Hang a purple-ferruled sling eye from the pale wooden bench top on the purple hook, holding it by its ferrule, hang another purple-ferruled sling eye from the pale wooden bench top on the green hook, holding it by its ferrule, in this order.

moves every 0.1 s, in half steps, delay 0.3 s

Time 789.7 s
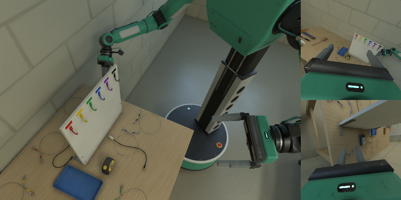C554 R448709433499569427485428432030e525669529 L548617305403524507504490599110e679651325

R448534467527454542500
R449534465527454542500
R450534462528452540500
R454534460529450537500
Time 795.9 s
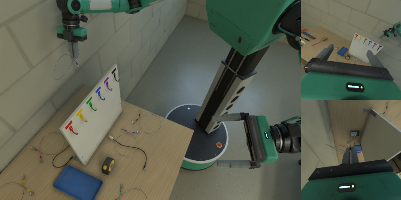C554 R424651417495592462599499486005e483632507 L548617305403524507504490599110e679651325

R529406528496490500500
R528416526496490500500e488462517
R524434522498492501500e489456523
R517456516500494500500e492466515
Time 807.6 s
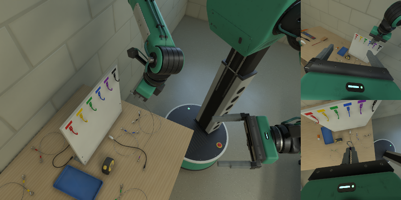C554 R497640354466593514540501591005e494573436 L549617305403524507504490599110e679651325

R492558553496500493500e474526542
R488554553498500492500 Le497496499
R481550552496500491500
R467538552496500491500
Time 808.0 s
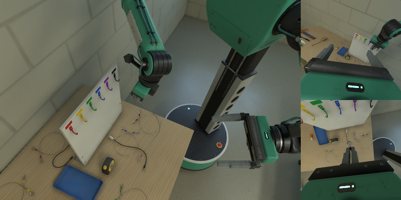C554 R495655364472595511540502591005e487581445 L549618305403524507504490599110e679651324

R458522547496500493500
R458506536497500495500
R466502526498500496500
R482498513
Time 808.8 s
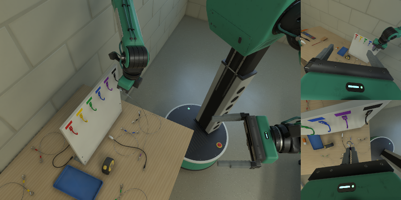C554 R484665378480598508541501591005e478587463 L549617305403524507504490599110e679651325

hold
hold
hold
R500498504
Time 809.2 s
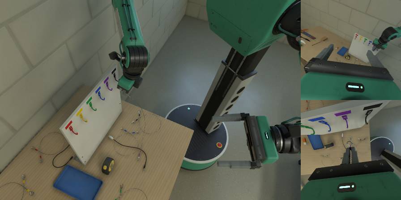C554 R484665378480598508541501591005e478587463 L549617305403524507504490599110e679651325

hold
hold
hold
hold
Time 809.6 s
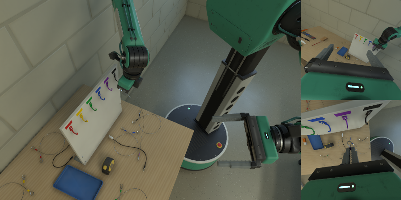C554 R484665378480598508541501591005e478587463 L549617305403524507504490599110e679651325

hold
hold
hold
hold
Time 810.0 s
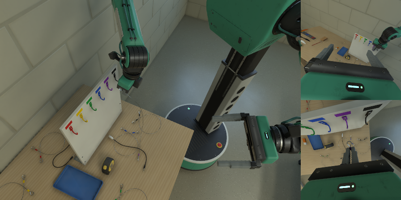C554 R484665378480598508541501591005e478587463 L549617305403524507504490599110e679651325

hold
hold
hold
hold
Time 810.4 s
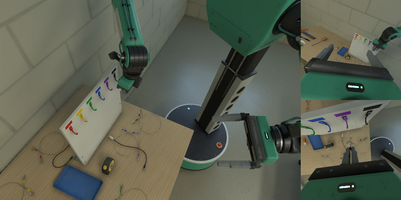C554 R484665378480598508541501591005e478587463 L549617305403524507504490599110e679651325

R490502507
R478504513
R467504519499500498500
R464506522
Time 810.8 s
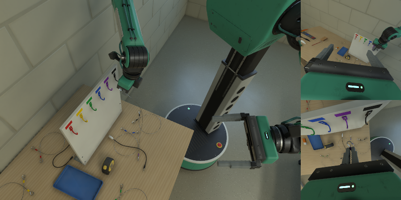C554 R484665378480598508541501591005e478587463 L549617305403524507504490599110e679651325

R468508520
R474510515
R485514510
R494516505
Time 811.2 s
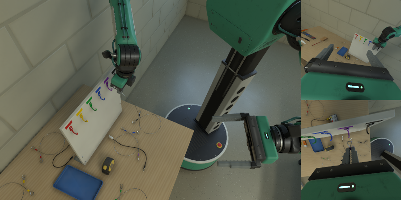C554 R477666381481598507541501591005e476588467 L549617305403524507504490599110e679651325

R499516503
R502516504
R502518504
R500518504
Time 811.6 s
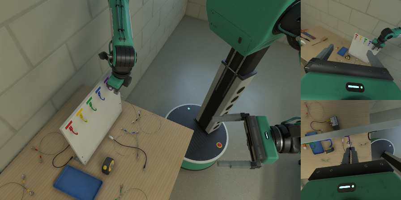C554 R473670383480598507540501591005e476590469 L549617305403524507504490599110e679651325

R494512505
R490506507
hold
R498500505
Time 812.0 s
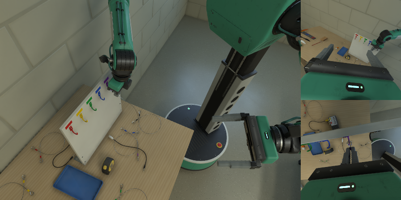C554 R473674383480598508540501591005e476592468 L549617305403524507504490599110e679651325

hold
hold
R502500504500500500525
hold
hold
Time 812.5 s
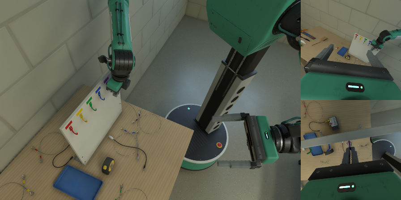C554 R472674383480598507540501591005e476593469 L549617305403524507504490599110e679651325

hold
hold
hold
hold
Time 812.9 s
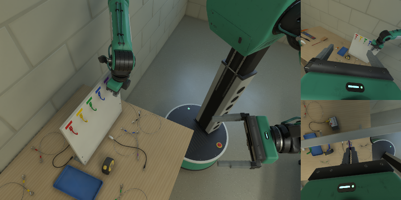C554 R472674383480598508540501591005e476593469 L549617305403524507504490599110e679651325

hold
R501496502
R510490497
R522482494
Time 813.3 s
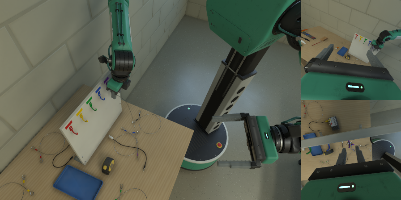C554 R472675383480598507540501591030e476593469 L549617305403524507504490599110e679651325

R534474488e505484482
R541468484
R544468485
R540470487
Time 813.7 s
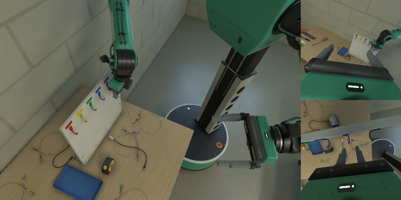C554 R475672382480598507541501591030e476592468 L549617305403524507504490599110e679651325

R530476490
R520484495
R511492499
hold
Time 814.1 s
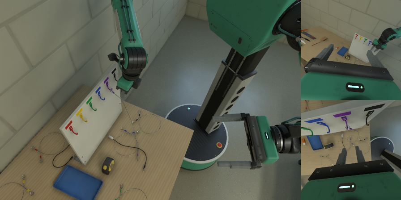C554 R484666378480598507540501591030e477589464 L549617305403524507504490599110e679651325

hold
hold
hold
hold
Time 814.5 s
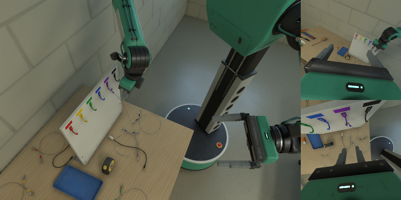C554 R485665378480598508541501591030e478588463 L549617305403524507504490599110e679651324

hold
hold
hold
hold
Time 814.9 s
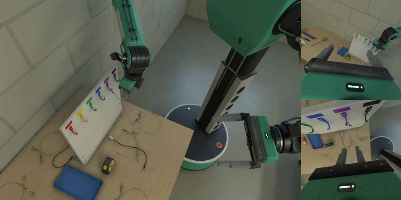C554 R485665378480598508540501591030e478588463 L549617305403524507504490599110e679651324

hold
hold
hold
hold
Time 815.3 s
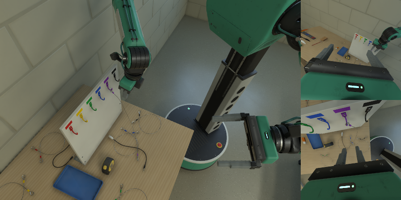C554 R485665378480598508540501591030e478588463 L549617305403524507504490599110e679651324

hold
hold
hold
hold
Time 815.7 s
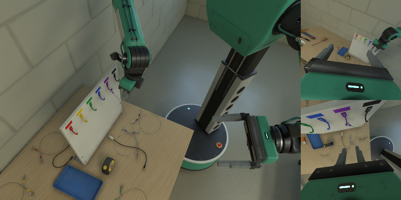C554 R485665378480598508540501591030e478588463 L549617305403524507504490599110e679651324

hold
hold
hold
hold
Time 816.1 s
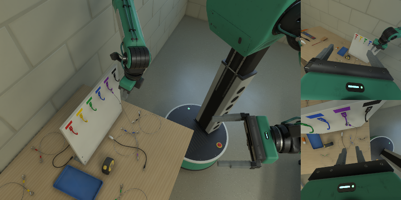C554 R485665378480598508540501591030e478588463 L549617305403524507504490599110e679651324

hold
hold
hold
hold
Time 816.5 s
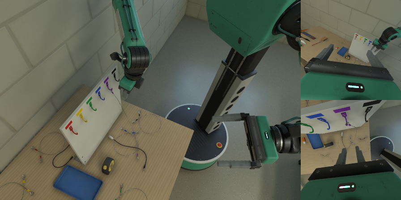C554 R485665378480598508540501591030e478588463 L549617305403524507504490599110e679651324

R511492519 L499518507505498493460
R522486536 L495544512511494486460
R534480555 L488570517516488479460
R544476572e487478546 L486590522523486473460e497500499
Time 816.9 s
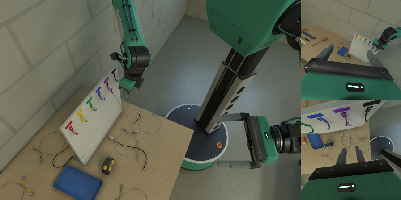C554 R486665378480598508541501591030e478588463 L549618305403525507504489599110e679651324

R549472583 L485604523525482470463e483516506
R552472584 L485608523524478468500e472528511
R553472585 L485608523523476469500e465534515
R553472585 L484608521523476469500e458536518
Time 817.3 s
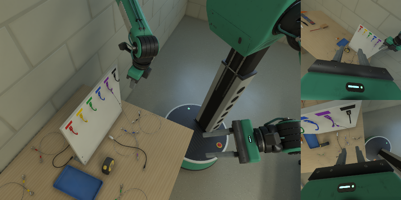C554 R493661390480598507540502591030e475585471 L546634308408540503493476597036e679651325

R551474582 L480606523523474469500
R548476575 L476604528520470468500
R535482558 L468602531518468469500
R524488540 L464598531516468470500
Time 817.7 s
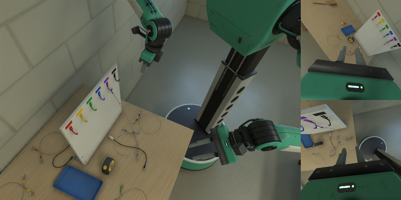C554 R504655407480598507540502591030e473580483 L542658313419559497470463588030e673658329

R512492521 L458592532515466472500
L454590534514464473500
L449584536511464472500
L445578538509464473500e397526535
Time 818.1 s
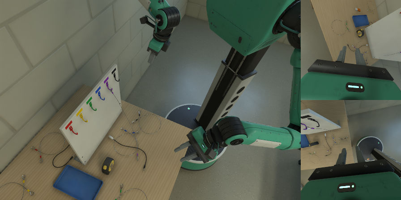C554 R511652418480598507541501591030e473578490 L535680318436576489443462573030e659668335

L443574539508462476500e404502500
L443574539505460478500e408476463
L443576534502460477500e401462448
L445574534500460478500e393462463
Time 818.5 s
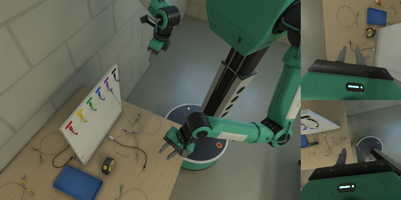C554 R511652418481598508541501591030e473578491 L523698326456588482419470551030e638676344

L446574535499460480500e386468491
L447572537497460481500e385472514
L449570536496462482500e384474532
L457564535495464485500e391472540
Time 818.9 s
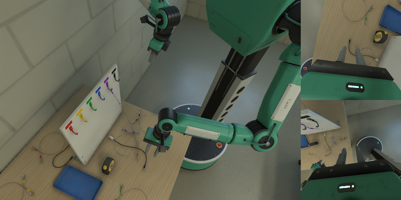C554 R511652418481598508541501591030e473578491 L510714334478594473404485524030e618670337

L469550528497472488500e412472534
L482532518496482493500e437476522
L493514508498492496500e465484510
L499502503
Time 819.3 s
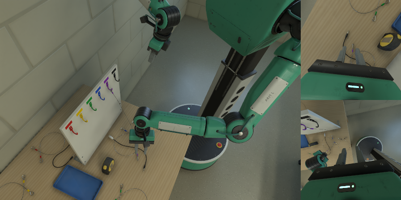C554 R511651418481598508541501591030e473578490 L500729341498594467400498498030e594665342

hold
hold
hold
hold
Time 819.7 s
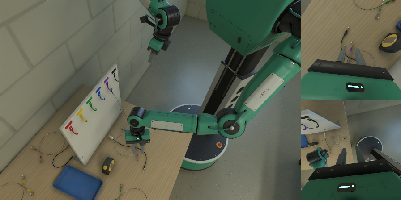C554 R511652418481598508541501591030e473578490 L498733342503594466400500492030e586661345

hold
R504500498
L504496500
hold
R504498500
hold
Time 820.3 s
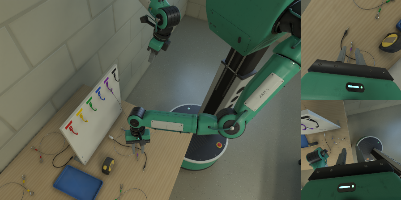C554 R511652418481598508541501591030e473578490 L497733343503594466400500492030e586661345

hold
L500512500500500500486e487492500
L497526499e479486499
L496536497e476484501
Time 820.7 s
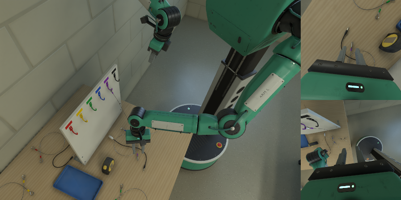C554 R511652418481598508541501591030e473578490 L498732342503594466400500492030e587661345

L495538498e476484505
L497532499498502501500e478488506
L500520500e483490506
R503498501 L502514499e487492504
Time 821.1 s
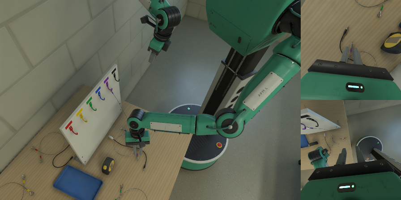C554 R511652418481598508541501591030e473578490 L497738342503594466400500492016e584659344

L502512499e487492506
hold
hold
hold
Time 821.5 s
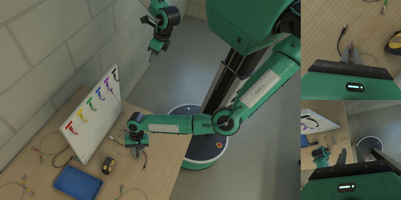C554 R511652418481598508541501591030e473578490 L496743342503594465400500493016e581657345

L503500501500500500484
Le493494499
hold
hold
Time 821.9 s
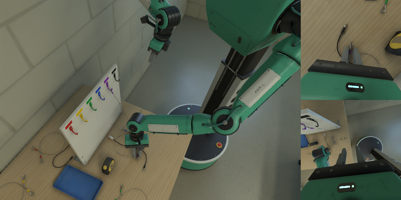C554 R511652418481598508541501591030e473578490 L496744342502594465400500493016e580657345

hold
hold
hold
L502490499501500502500e498492492
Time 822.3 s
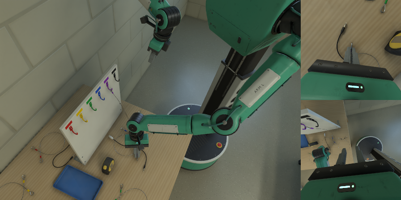C554 R511652418481598508541501591030e473578490 L496744342502594465400500493003e580656344

L502482499503504505500e504486476
L498470501506520508500e515480457
L495462504512536512500e528480444
L493454504514550515500
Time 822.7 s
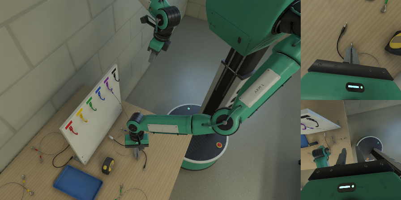C554 R511652418481598508541501591030e473578490 L496744342502594465400499493003e580656343

L488448503515562517500
L485440505512572521500
L480438505509576522500
L478438506503574525500
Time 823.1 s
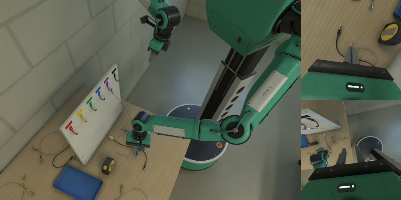C554 R511652418481598508541501591030e473578490 L495736343487595473402491517003e587652331

L478436506501574529500
L481436507495568531500
L480434505490564534500
L480432505485562537500
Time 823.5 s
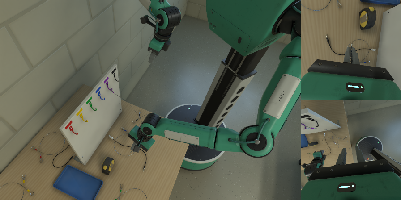C554 R511652418481598508541501591030e473578490 L491724344462592493427475563003e597645318

L479432503482558540500
L479432503478554542500
L482432504476550543500
L484432503473544545500
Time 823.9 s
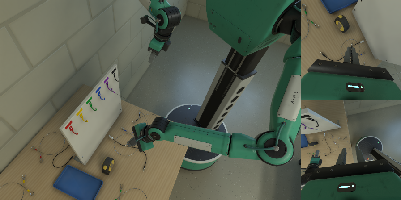C554 R511652418481598508541501591030e473578490 L487711345442581510472469591003e604638310

L484434503469538546500
L482434504467534547500
L482434504464532549500
L480436505463526547500
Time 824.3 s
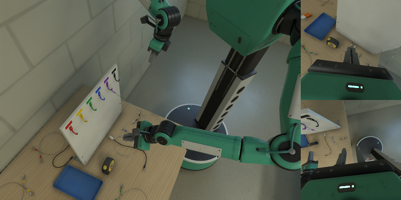C554 R511652418481598508541501591030e473578490 L483696345425562522515484598003e608632304

L481438507461520548500
L478440506461514548500e521566534
L477444507459508549500
L472448507458502547500
